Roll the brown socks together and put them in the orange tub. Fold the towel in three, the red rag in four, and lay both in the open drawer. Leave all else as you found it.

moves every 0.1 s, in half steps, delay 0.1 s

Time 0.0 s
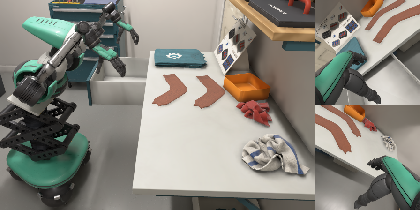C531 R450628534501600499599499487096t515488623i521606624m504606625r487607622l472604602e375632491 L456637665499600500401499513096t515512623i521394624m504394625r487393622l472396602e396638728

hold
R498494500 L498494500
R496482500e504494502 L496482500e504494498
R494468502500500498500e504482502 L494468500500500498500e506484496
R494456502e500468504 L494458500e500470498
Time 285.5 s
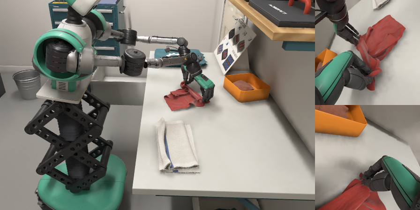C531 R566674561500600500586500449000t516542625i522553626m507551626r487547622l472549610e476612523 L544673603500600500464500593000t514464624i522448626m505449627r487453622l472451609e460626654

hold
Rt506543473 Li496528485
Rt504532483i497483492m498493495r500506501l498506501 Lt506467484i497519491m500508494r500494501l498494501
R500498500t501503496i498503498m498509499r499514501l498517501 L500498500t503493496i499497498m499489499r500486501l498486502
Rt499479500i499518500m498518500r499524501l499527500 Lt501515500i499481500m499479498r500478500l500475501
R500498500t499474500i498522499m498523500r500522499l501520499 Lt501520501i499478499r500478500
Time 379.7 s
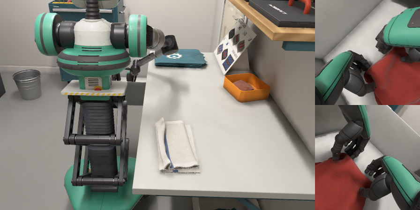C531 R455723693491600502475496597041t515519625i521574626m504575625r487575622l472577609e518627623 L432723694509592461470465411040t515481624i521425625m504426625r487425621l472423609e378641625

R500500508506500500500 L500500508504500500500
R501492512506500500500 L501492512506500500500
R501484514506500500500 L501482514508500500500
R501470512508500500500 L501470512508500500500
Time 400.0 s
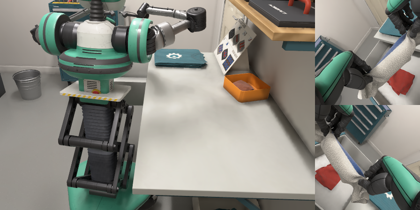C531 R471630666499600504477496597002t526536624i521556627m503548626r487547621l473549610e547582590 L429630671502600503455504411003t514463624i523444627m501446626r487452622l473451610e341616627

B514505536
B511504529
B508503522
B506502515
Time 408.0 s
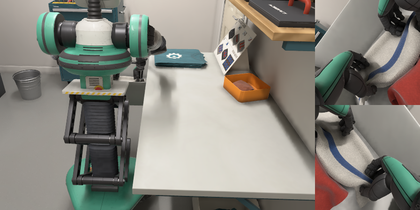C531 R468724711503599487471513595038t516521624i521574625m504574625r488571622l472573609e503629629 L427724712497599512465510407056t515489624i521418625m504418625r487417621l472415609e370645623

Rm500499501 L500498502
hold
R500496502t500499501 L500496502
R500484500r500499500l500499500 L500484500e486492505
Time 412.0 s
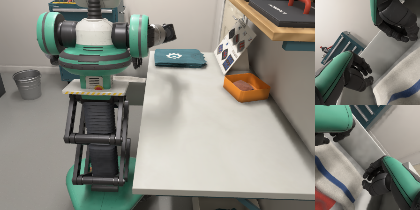C531 R465700714510599502484500599005t516538623i521557625m504558624r488560621l472562609e515612630 L430700715491591541478538410008t515465624i521442625m504441625r487440621l472438609e362644623

R495600508t501515495i499492497m500496499 L505600508t500501500i500499500m500499500
R496588504t501509496i500495498e448552497 L502588504t500504502
R498572500t499490503i501505502m500504502e453542496 L502572500
R500554500 L502554498
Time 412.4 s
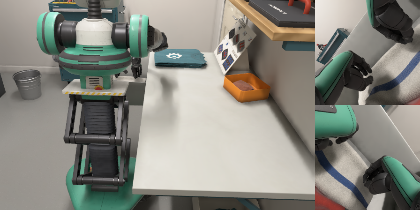C531 R465718715510599502484500599000t516545621i521555624m504555623r488560621l472562609e504625630 L431718716491591541479538410006t515463623i521442625m504441625r487440621l472438609e374649620

R500540500 L500540498
R502522500 L500522498
hold
Rt500498501i500502501 L498506500
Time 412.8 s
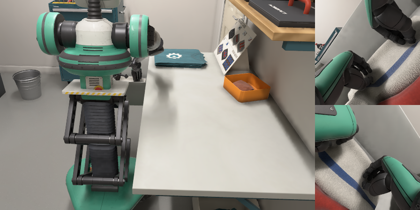C531 R464726716510599503484499599007t515536623i521558625m504559625r488560621l472562609e498630629 L431726716491591541479539410008t514464624i521441625m504441625r487440621l472438609e381650619

Rt500497502
Lt501504500
Rt500496501
R502508502i500503501 L498506504
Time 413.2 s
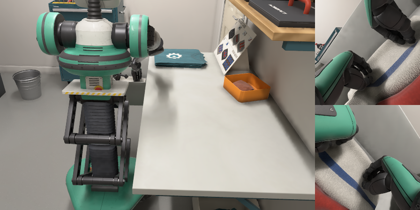C531 R464726716510599503484498599007t515536624i521558625m504559625r488560621l472562609e498630629 L431726716491591541479539410007t514463624i521441625m504441625r487440621l472438609e381650619

R501510506m500502501 L499506508t501505501
R501510510t501496501 L499504512t501500501i500501500r500505500l501504500
R501508514t501496501i500505501 L499504516t501494499i500504499m500502499l501505500
R503508516 L500506518t502488497i500507498m500504499
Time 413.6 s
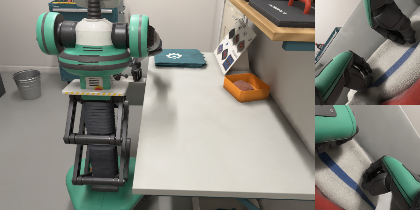C531 R464726717510599503484499599008t515535624i521557625m504558625r488560621l472562609e496631629 L432726717491591541479538410007t514463623i521441625m504441625r487442622l472440609e383649620

R501508516m500503502 L500504518t502489496r501503500e525482512
R501510516i500506502m500504502 L500502518t501496499i500503499l500502500
R501508514 L500496518t500502501i500501500r500502500
R503496510i500506502 L499488512t500504502i499500500m500499501
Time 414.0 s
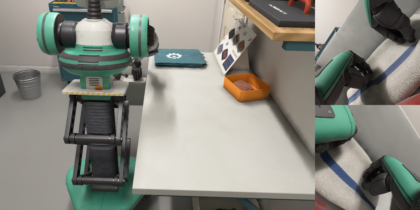C531 R464726721510599503484499599008t515535624i521557625m504558625r488560621l472562609e491632629 L431727721491591541479538410000t515454621i521445624m504444624r488446622l473444609e388646622

R503484506t501496501i500507502 L499476510t500505502r500501500l500501500
R502466502m499504501 L498462504r500501500l500501500
R502448498 L500446498t500508502i500496501m500497500r500493500l500493500e433496512
R505420492t500501499i500498499m500499499e574436516 L495422490m500497500r500493500l500493500
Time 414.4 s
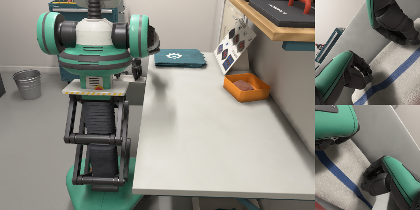C531 R465723722511599503484499599016t516532625i521563627m504562626r488560621l472562609e493630630 L431722723491591541479538410000t515459623i520445624m504444625r488447622l473445609e384646623

R505400484t500503499i500496499m500497499e581424511 L495404484
R506390479i500496499e581424503 L492392481498502500500e420488503
R504390476498498502500e572430494 L492392479498504498500e428484500
R503392470498494504500e569434488 L485394471496506498500e426476502
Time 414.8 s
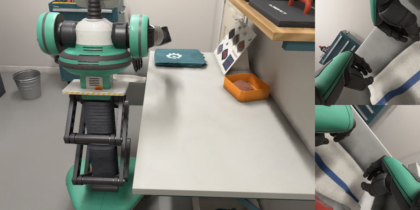C531 R466702719511599504484498599011t516534624i521560626m504560625r488560621l472562609e508617632 L430701719491591540478538410009t515465624i521441625m504441625r488440622l473438609e367643625

R503394462497492506500t499500500e569438480 L483396465492510497500
R504398457495490506500e566444474 L481398462490512497500
R504396457495488508500e560446471 L481396462490512497500
R504398455495488508500e555450467 L480398460490512497500
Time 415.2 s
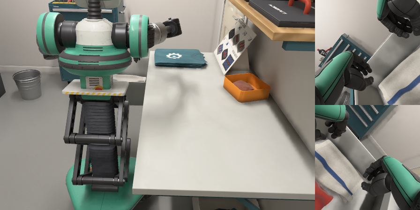C531 R466683712507600503479499598011t515534624i521560626m504559625r488560621l472562609e522604628 L427683713495593537473534410010t515465624i521441625m504441625r488440622l473438609e352637625

R502396454495488508500e549452466 L478398460488512497500
R496402448499488506500 L476404454480512496500
R491406443505488506500 L474404450470510497500
R489410437506490505500 L471406446464510497500
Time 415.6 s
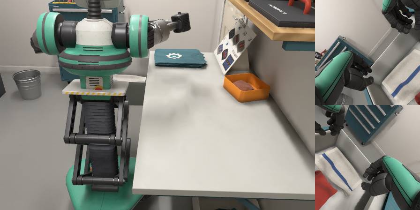C531 R466660701501600502471498596011t515534624i521560626m504559625r488560621l472562609e533594621 L422661702500597526465524410010t515465624i521441625m504441625r488440622l473438609e340629625

R491416441506490505500 L474412450466510497500
R493446460504494504500 L483444467478508496500
L495478488
L500498502496500500500
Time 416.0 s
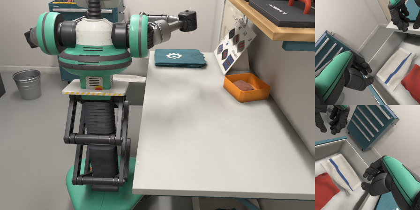C531 R464647691498600507466493594011t515534624i521560626m504559625r488560621l472562609e541590613 L418647692503600507459508409010t515465624i521441625m504441625r488440622l473438609e335620625

L500498504
R500498500
hold
hold
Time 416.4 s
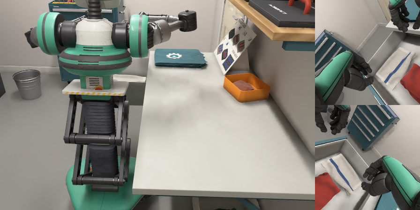C531 R464647691498600506466493594011t515534624i521560626m504559625r488560621l472562609e541590613 L418647693503600506460507409010t515465624i521441625m504441625r488440622l473438609e335620625

R502490476502498500500t500495500i500505500m500506500r500506500l500506500e511490485 L488490479502500498500t500506500i500494500m500494500r500495500l500494500
R504480453504498502500t500489500i500511500m500511500r500511500l500510500 L478482456t500511500i500489500m500489500r500490500l500490500
R505472439504498502500t500484500i500516500m501515500r500516500l501513500 L471474440504502498500t500516500i500484500m500484500r500484500l500488501
R505476437502498502500t500484500i500515500m501515500l500515500 L473476438t500516500i500485500m500485500r500488500l500485500
